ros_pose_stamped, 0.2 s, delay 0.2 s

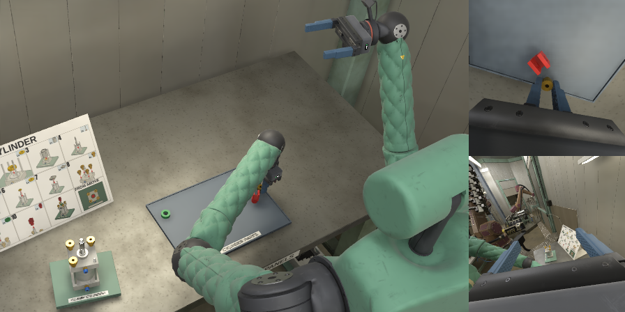R 731 -162 681, 7 99 -7, 100 -8 -6, 110. L 801 -135 33, 0 0 -100, 95 30 0, 21. Base. Camera -383 644 1656, 60 -33 -73, -37 -92 12
right_pose: {position: {x: 0.7312, y: -0.1623, z: 0.6806}, orientation: {x: -0.549, y: -0.483, z: -0.486, w: 0.478}}
right_gripper: {position: 0.1100}
left_pose: {position: {x: 0.8009, y: -0.1354, z: 0.0331}, orientation: {x: -0.592, y: -0.806, z: 0.000, w: 0.002}}
left_gripper: {position: 0.0206}
base: {forward: 0.0000, left: 0.0000, turn_left: 0.000}

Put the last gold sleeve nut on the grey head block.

right_pose: {position: {x: 0.7311, y: -0.1622, z: 0.6806}, orientation: {x: -0.549, y: -0.483, z: -0.486, w: 0.477}}
left_pose: {position: {x: 0.8007, y: -0.1354, z: 0.0432}, orientation: {x: -0.592, y: -0.806, z: 0.000, w: 0.002}}
left_gripper: {position: 0.0000}
